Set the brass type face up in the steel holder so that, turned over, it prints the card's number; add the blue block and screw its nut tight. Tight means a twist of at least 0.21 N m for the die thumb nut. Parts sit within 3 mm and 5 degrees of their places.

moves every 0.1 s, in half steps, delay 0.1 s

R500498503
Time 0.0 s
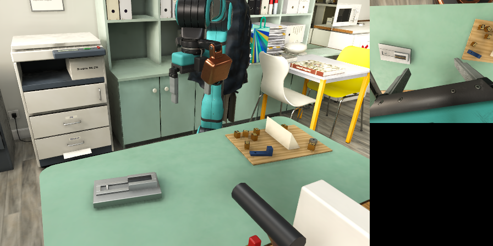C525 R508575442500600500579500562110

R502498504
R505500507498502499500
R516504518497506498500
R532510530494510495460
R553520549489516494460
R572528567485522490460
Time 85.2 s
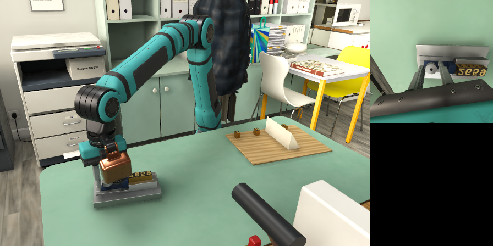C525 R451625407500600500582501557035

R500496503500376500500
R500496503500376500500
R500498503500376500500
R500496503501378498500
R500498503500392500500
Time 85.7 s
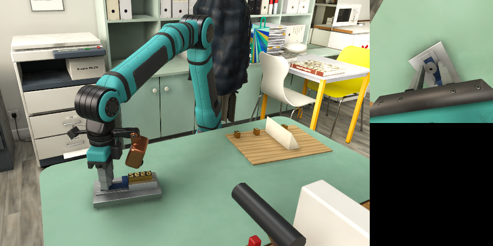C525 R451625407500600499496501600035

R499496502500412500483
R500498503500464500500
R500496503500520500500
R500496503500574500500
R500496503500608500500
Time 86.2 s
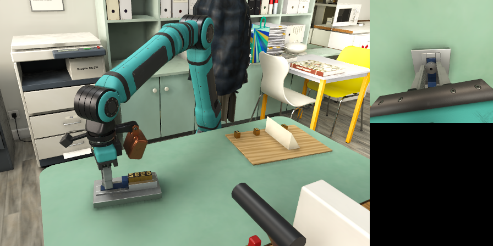C525 R451625407500600499463501593027

R500496503500624500500
R500496503500628500500
R500496503500630500500
R500496503500630500500
R500496503500630500500
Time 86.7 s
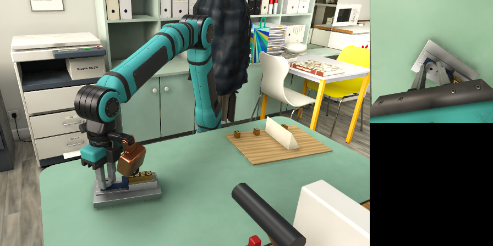C525 R451625407500600499558501581027

R500496503500630500500
R500496503500630500500
R500496503500630500500
R502498504500628500500
R502498504500628500500
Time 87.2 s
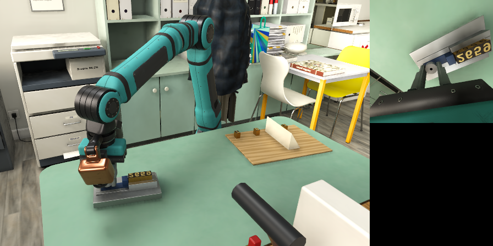C525 R451625407499600500600501490027

R502498504500630500500
R502498504500630500500
R502498504500630500500
R502498504500630500500
R502498504500630500500
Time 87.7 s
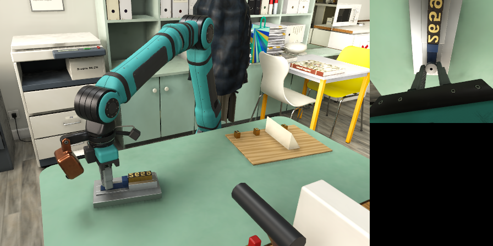C525 R450625407499600500542501409027

R502498504500630500500
R502498504500630500500
R502498504500630500500
R503498502500628500500
R503498502500628500500
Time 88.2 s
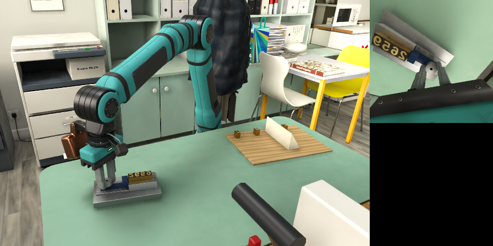C525 R450625407500600501442501419027

R502498501500630500500
R502498501500628500500
R502498501500614500500
R502498501500592500500
R502498501500558500500
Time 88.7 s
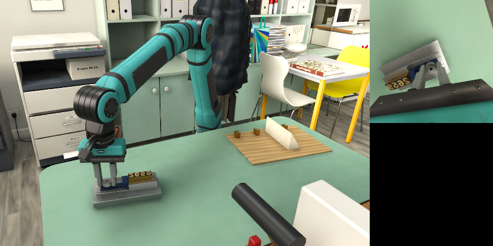C525 R451625407501600500400501503027

hold
hold
hold
R502498501500474500510
R502496501500444500508
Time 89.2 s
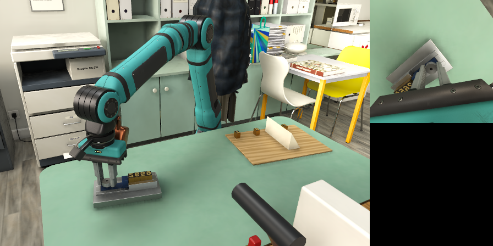C525 R451625407501600500402501521027

R502496501500410500500
R502496501500386500500
R502496501500372500500
R502496501500368500500
R500498503499368502500
